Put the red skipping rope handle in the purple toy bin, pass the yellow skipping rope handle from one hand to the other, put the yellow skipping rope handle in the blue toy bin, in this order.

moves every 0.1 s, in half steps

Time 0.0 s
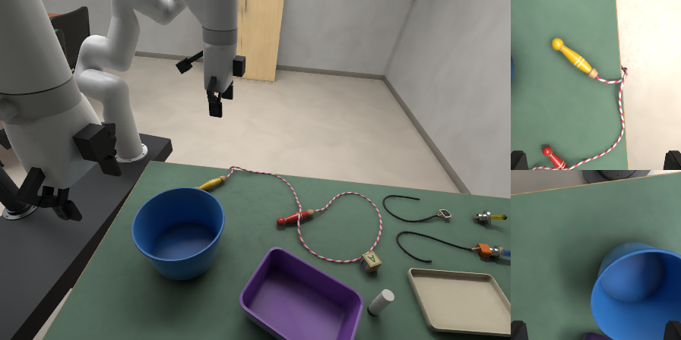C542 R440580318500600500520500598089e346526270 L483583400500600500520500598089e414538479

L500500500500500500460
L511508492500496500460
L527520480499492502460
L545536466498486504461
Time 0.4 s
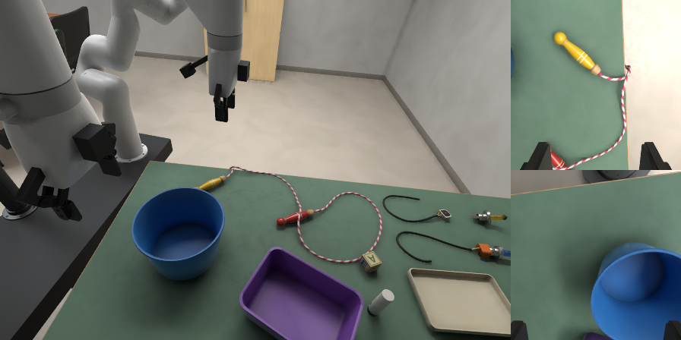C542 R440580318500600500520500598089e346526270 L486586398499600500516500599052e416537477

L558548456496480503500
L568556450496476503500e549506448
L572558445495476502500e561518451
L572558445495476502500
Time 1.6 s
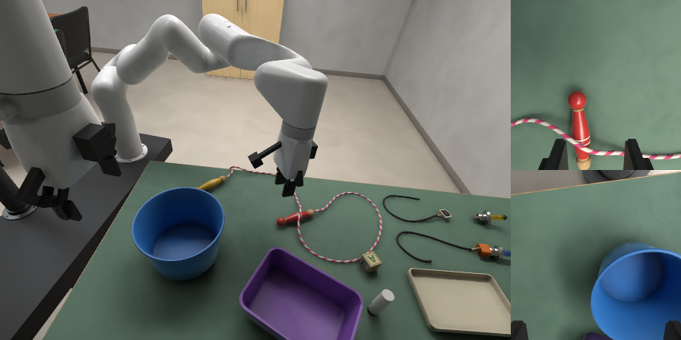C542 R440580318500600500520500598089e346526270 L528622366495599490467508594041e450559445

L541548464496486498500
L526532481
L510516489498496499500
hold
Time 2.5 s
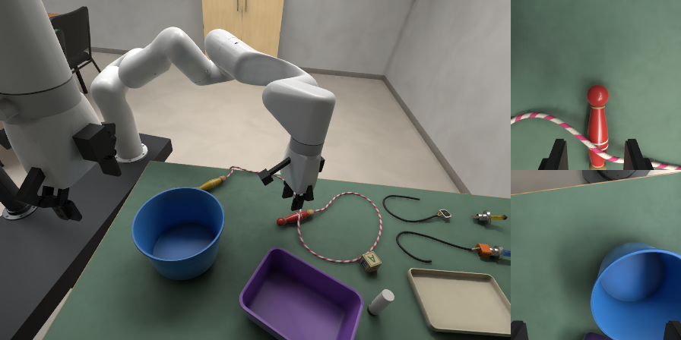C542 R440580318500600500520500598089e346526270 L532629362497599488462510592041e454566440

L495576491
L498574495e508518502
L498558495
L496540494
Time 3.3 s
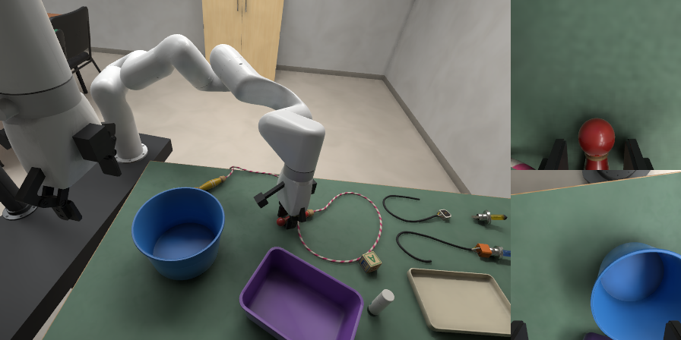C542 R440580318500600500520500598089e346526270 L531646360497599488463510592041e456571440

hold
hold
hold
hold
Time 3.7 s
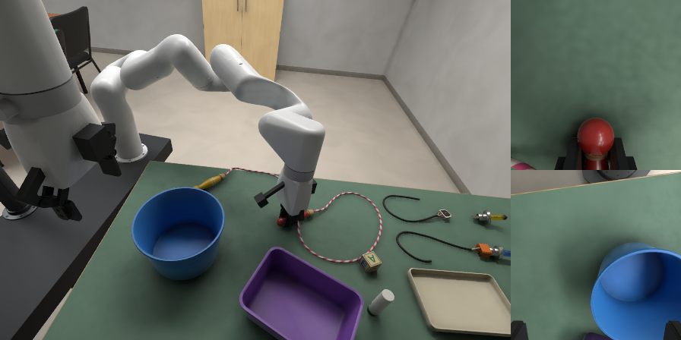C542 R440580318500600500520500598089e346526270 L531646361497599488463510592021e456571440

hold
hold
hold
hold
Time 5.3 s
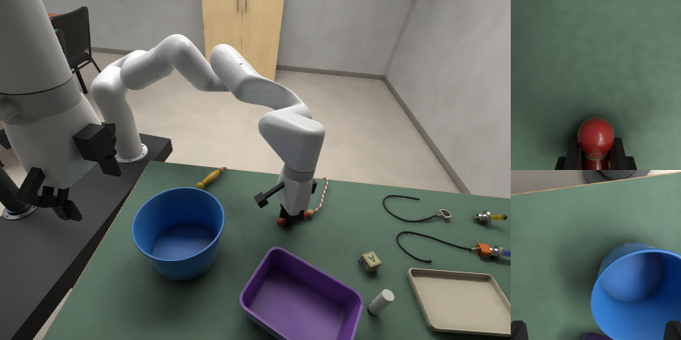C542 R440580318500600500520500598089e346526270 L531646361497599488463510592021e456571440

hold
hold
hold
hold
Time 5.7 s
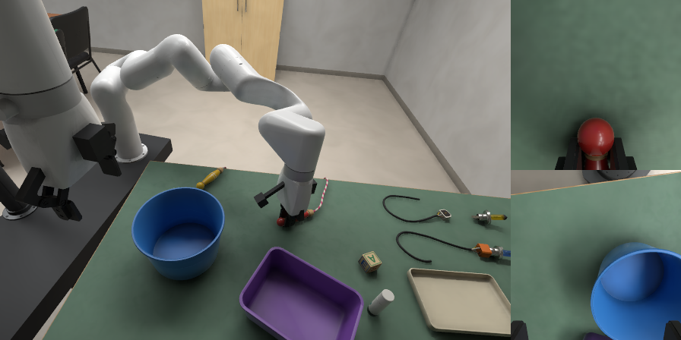C542 R440580318500600500520500598089e346526270 L531646361497599488463510592021e456571440

hold
hold
hold
hold
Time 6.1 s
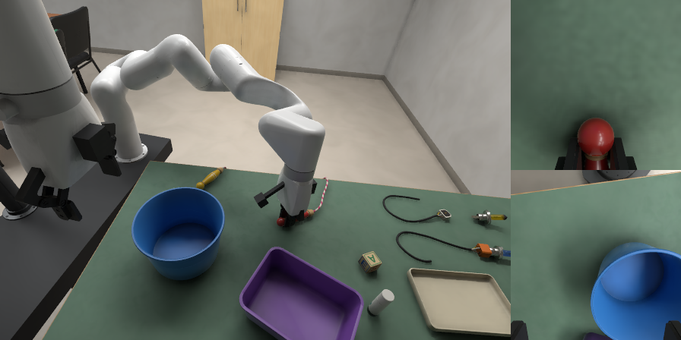C542 R440580318500600500520500598089e346526270 L531646361497599488463510592021e456571440

hold
hold
hold
hold
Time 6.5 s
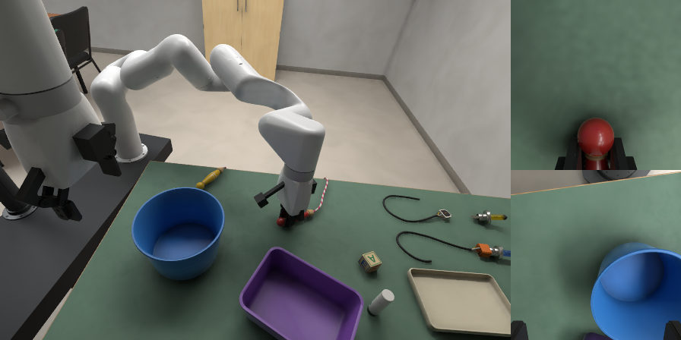C542 R440580318500600500520500598089e346526270 L531646361497599488463510592021e456571440

hold
hold
hold
hold
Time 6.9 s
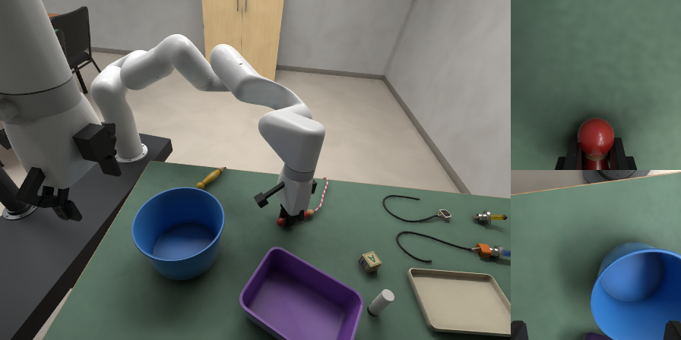C542 R440580318500600500520500598089e346526270 L531646361497599488463510592021e456571440

hold
hold
hold
hold
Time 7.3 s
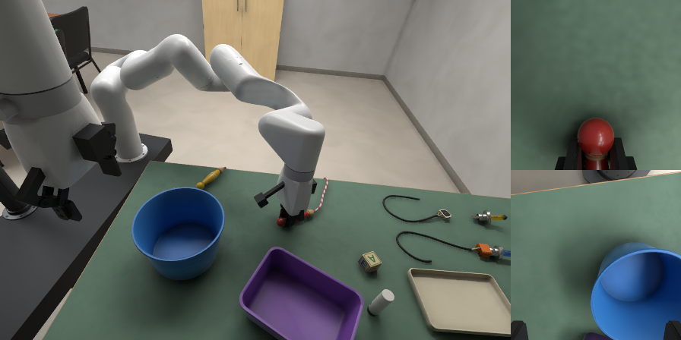C542 R440580318500600500520500598089e346526270 L531646361497599488463510592021e456571440

hold
hold
hold
hold
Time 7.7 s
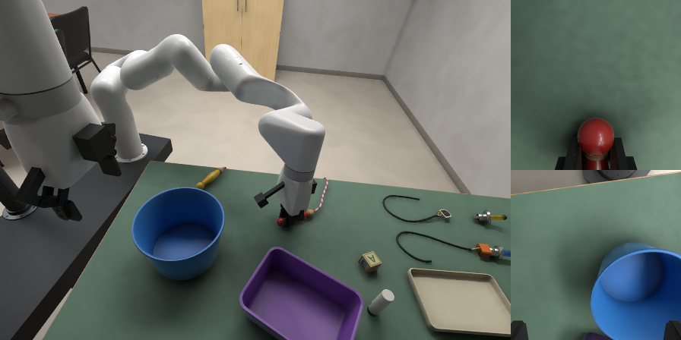C542 R440580318500600500520500598089e346526270 L531646361497599488463510592021e456571440

hold
hold
hold
hold
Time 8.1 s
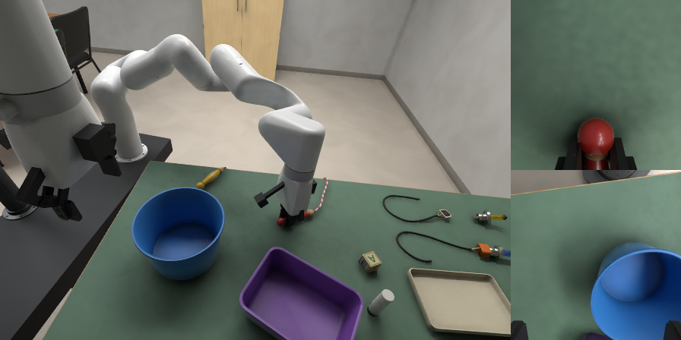C542 R440580318500600500520500598089e346526270 L531646361497599488463510592021e456571440

hold
hold
L501474503
L501448503499498502500
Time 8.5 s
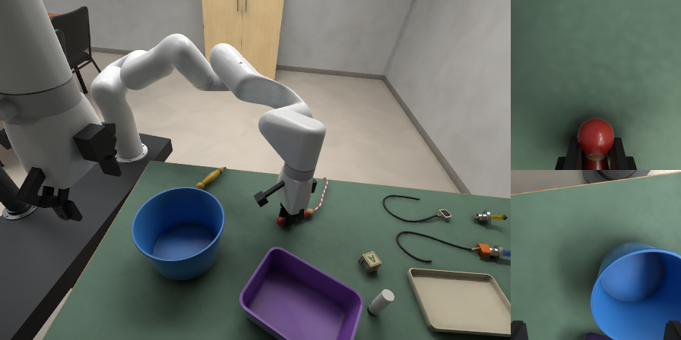C542 R440580318500600500520500598089e346526270 L531643361497599489462509592021e456571440

L501430485496488503500
L494440466494476508500
L488456450492470512500
L492458446490466511500
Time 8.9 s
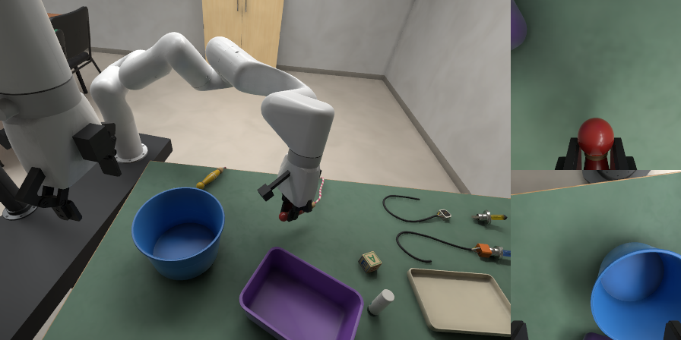C542 R440580318500600500520500598089e346526270 L530631354494598483447511584021e454569436

L491468445490466511500
L490472442489466510500
L491470443488466507500
L491472443488466507500
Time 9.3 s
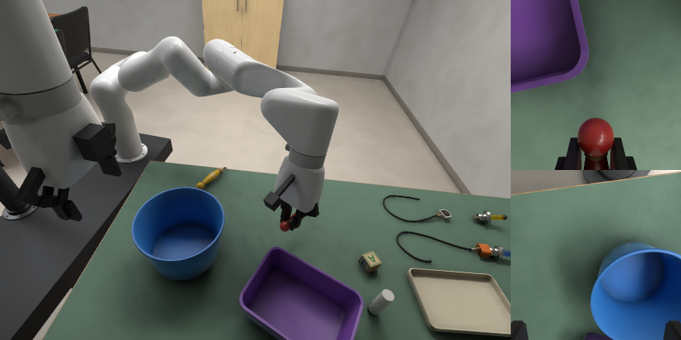C542 R440580318500600500520500598089e346526270 L528625342492596474427513567021e454570430

L490474442488466507500
L491472443487464505500
L493474444487464505500e492484494
L490476442485466504500
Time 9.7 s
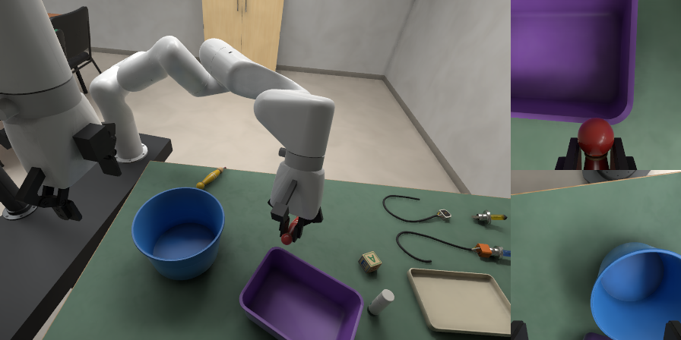C542 R440580318500600500520500598089e346526270 L527619330496593463412514545021e453569428

L490476440486468502500
L492476446486466502500
L493476444484466501500
L490478442485466499500e501498503
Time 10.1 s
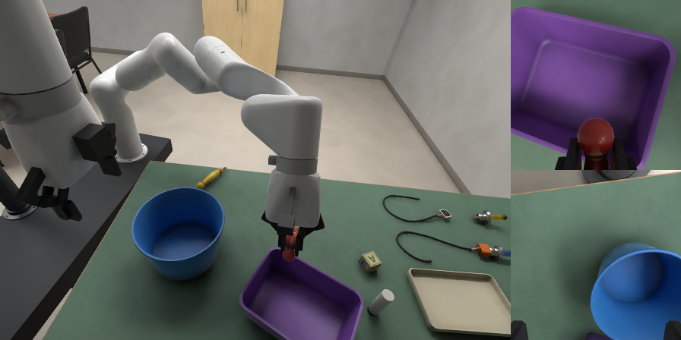C542 R440580318500600500520500598089e346526270 L525615319505589454404516521021e451567426

L490480440486464498500e504508502
L492482441484464497500e507516499
L491484443484466497500e511526496
L491488445486470498500e516544494
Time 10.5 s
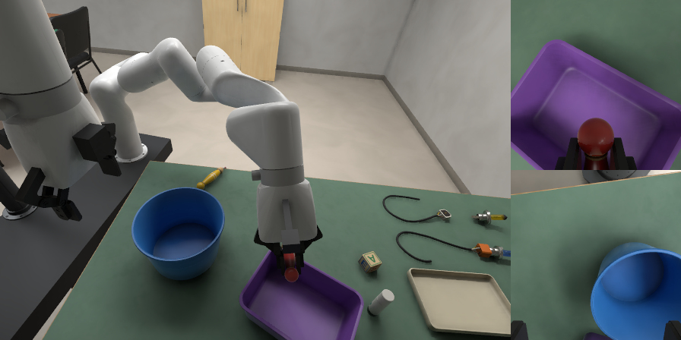C542 R440580318500600500520500598089e346526270 L523611306518584448402518495021e452570426

L488494450488476497500e521562492
L497498468491478496500e520566494
L506500487495486497500e513546500
Le504520500
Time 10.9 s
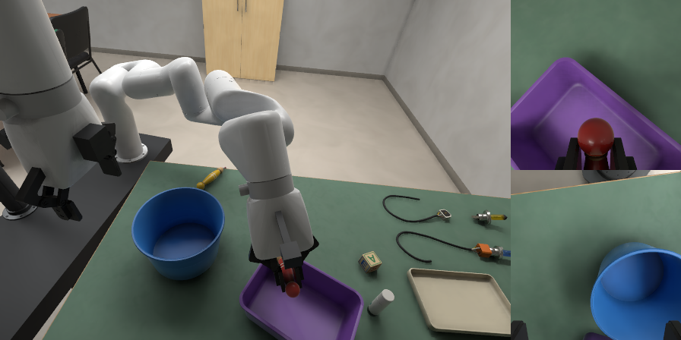C542 R440580318500600500520500598089e346526270 L522610301526580446404519482021e456581425

hold
hold
hold
hold
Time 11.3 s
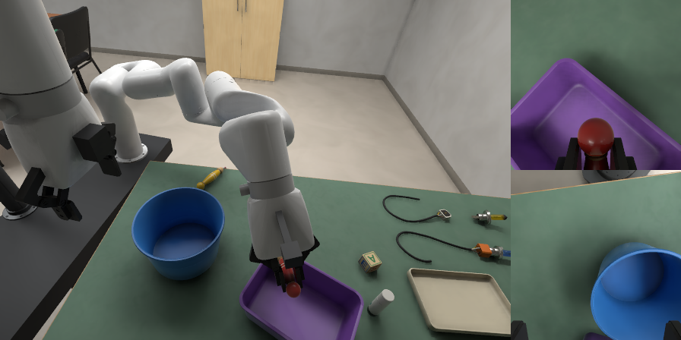C542 R440580318500600500520500598089e346526270 L522610301526580446404519482021e456582424

hold
L500500500500498500500
hold
hold
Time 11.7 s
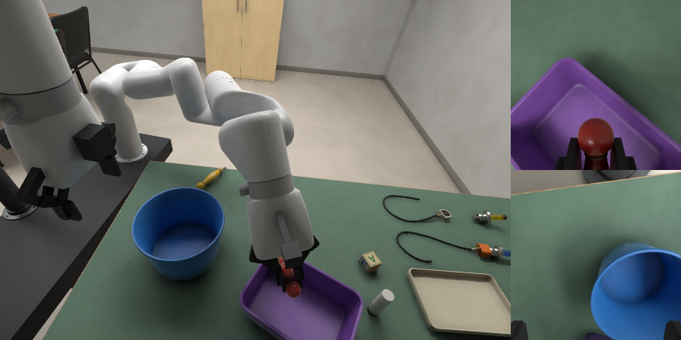C542 R440580318500600500520500598089e346526270 L522610301526580447404519481021e456581424

hold
hold
hold
hold
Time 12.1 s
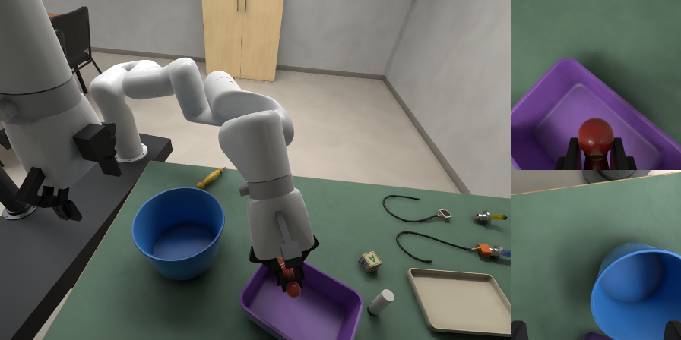C542 R440580318500600500520500598089e346526270 L522610301526580447404519481021e456581424

hold
hold
hold
hold
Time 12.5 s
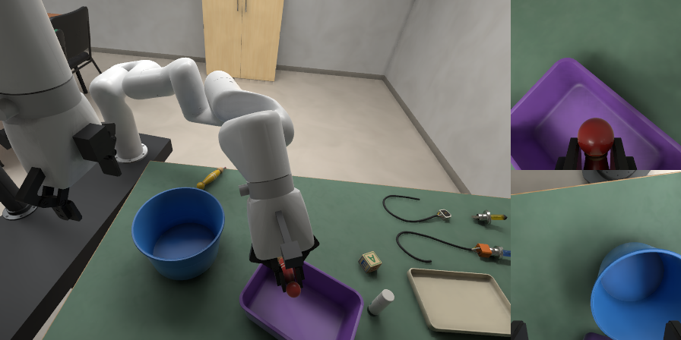C542 R440580318500600500520500598089e346526270 L522610301526580447404519481021e456581424

L501522503
L501546503
L503578504
L502586501
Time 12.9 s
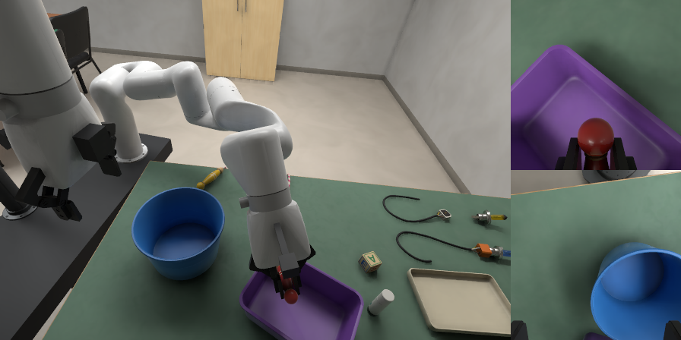C542 R440580318500600500520500598089e346526270 L523621301526580447404519481021e457585426

L500582500
L498568499
L500548500
L501536503
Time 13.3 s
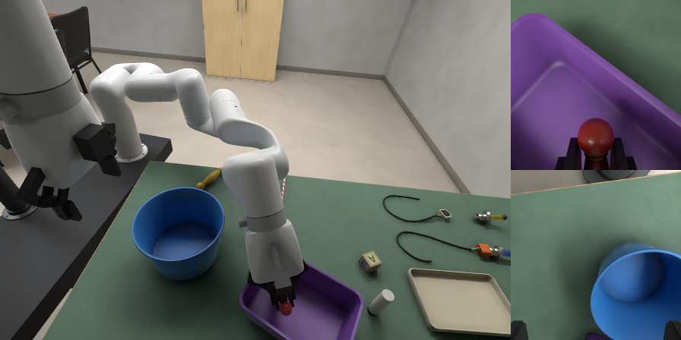C542 R440580318500600500520500598089e346526270 L522633301526580447404519481021e458590427

L502518501
hold
hold
hold
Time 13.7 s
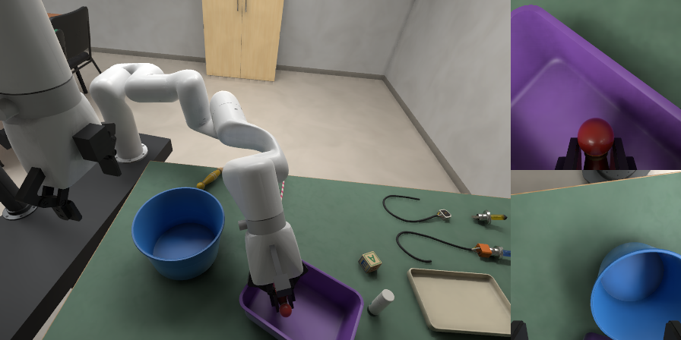C542 R440580318500600500520500598089e346526270 L523635301526580447404519481021e459591427

L500500500
hold
L500500500501500498519
hold
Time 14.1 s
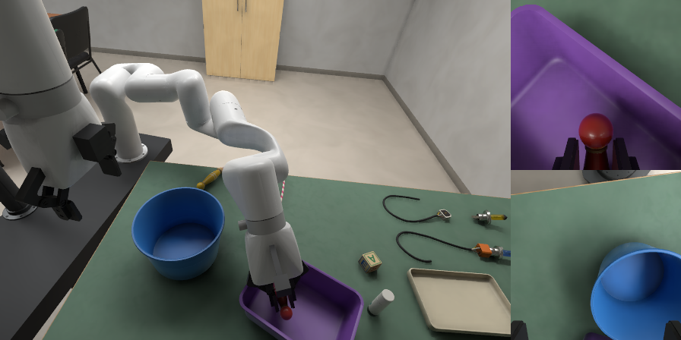C542 R440580318500600500520500598089e346526270 L523636301527580447404520481025e459591427

L498500499500500500500
hold
L500500500
hold
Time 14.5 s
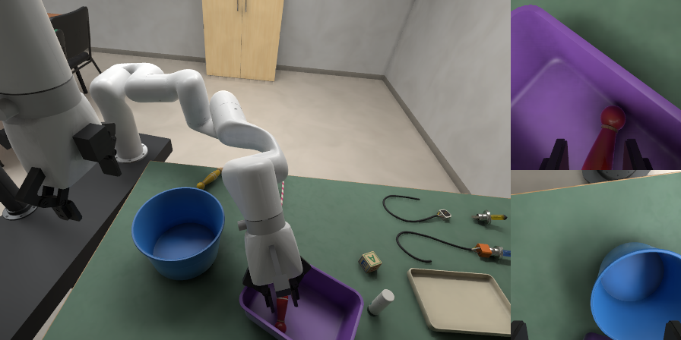C542 R440580318500600500520500598089e346526270 L522635301527580447404520481040e458591427

hold
hold
hold
hold
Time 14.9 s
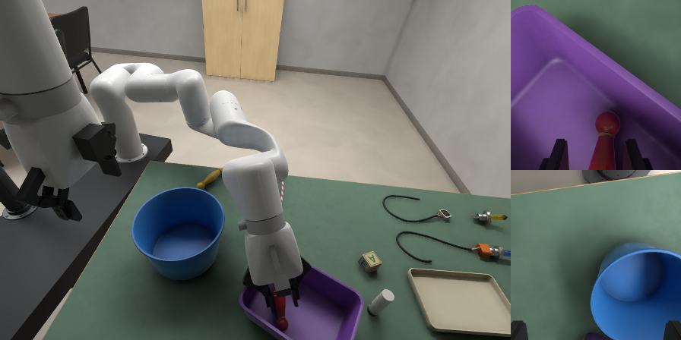C542 R440580318500600500520500598089e346526270 L522635301527580447404520481040e458591427

hold
hold
hold
hold
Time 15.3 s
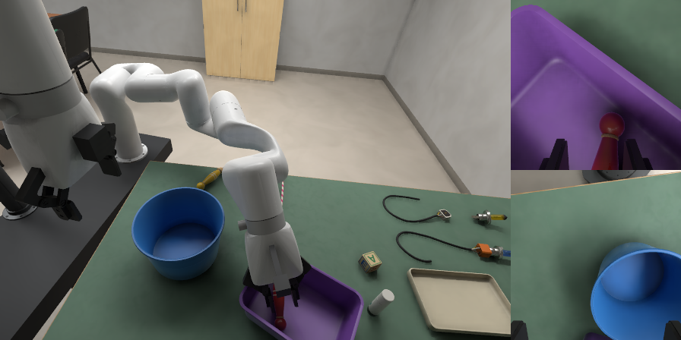C542 R440580318500600500520500598089e346526270 L522635301527580447404520481040e458591427

hold
hold
hold
hold
